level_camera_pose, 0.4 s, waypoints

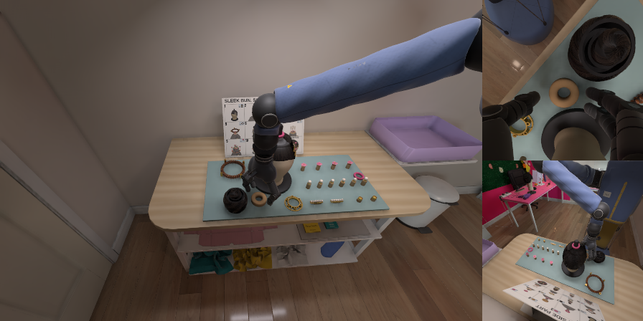R 72 592 476, 0 100 0, -69 0 72, 79, tips 0 -52 177, 15 50 178, -15 50 178. Base. Camera 657, 0 66 75, 100 0 0
R518648369500600500431500572079t500500500i500500500m500500500 B500500500

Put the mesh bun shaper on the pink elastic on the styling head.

R518657369500600500430500572080
